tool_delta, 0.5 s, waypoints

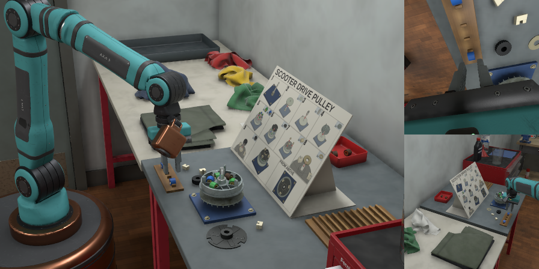R -90 725 1354, 4 99 -14, 95 0 30, 24. Base. Camera 786, 0 42 91, 100 1 0

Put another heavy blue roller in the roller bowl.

R505501528500500500500 B500500500
